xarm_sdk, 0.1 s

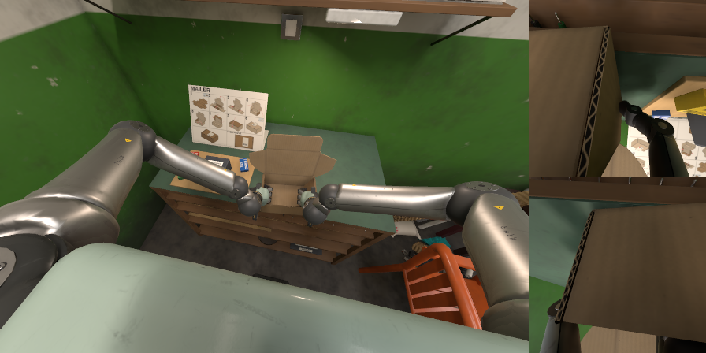R 545 -110 846, 69 -7 -72, -5 99 -15, 35, tips 0 -26 144, 23 29 147, 0 26 146, -23 26 146. L 531 110 834, 68 -3 -73, 3 100 0, 3, tips 0 9 143, 23 -14 146, 0 -12 146, -23 -10 145. Base. Head 11 54. Camera 125 16 1532, 57 12 -81, 20 -98 0
right.set_servo_cartesian([545.3, -109.7, 846.2, -168.4, 42.8, -169.1])
right.set_gripper_position(234)
right.move_thumb(0.0, -26.3, 144.2)
right.move_index(23.0, 28.6, 146.6)
right.move_middle(0.0, 26.0, 146.0)
right.move_ring(-23.0, 25.9, 146.5)
left.set_servo_cartesian([531.3, 110.4, 833.9, -179.8, 42.9, 178.2])
left.set_gripper_position(21)
left.move_thumb(0.0, 8.8, 142.9)
left.move_index(23.0, -14.3, 145.5)
left.move_middle(0.0, -12.1, 145.9)
left.move_ring(-23.0, -10.0, 145.5)
base.move(0.0, 0.0, 0.0)
head.move(11.5, 54.4)

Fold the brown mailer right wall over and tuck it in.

right.set_servo_cartesian([545.9, -112.2, 843.6, -168.1, 43.0, -169.0])
right.set_gripper_position(197)
right.move_thumb(0.0, -23.3, 143.7)
right.move_index(23.0, 23.5, 146.1)
right.move_middle(0.0, 23.9, 146.1)
right.move_ring(-23.0, 23.7, 146.5)
left.set_servo_cartesian([528.1, 108.5, 827.9, -180.5, 42.8, 176.9])
left.set_gripper_position(0)
left.move_thumb(0.0, -14.7, 129.3)
left.move_index(23.0, -1.2, 140.4)
left.move_middle(0.0, 1.4, 140.2)
left.move_ring(-23.0, 0.7, 140.6)
